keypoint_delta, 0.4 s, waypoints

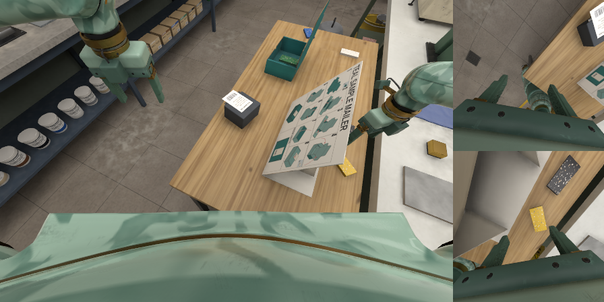R 423 453 290, -1 100 0, 96 1 29, 82. L -209 307 314, 0 100 0, 100 0 0, 83. Base. Head 0 62. Camera 1478, 0 88 47, 100 0 0

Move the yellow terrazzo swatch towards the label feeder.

R527592497500499497497499505 L500500500 B500500500 E499500
